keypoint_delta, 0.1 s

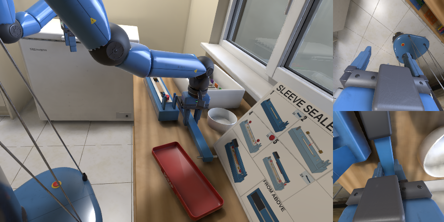R 146 447 628, 0 100 0, 98 0 19, 32. L -448 324 1011, 0 100 0, 55 0 -83, 94. Base. Camera 1255, 6 54 84, 99 -11 0

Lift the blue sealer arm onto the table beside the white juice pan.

R500500500482500497518500504 L500500500 B500500500
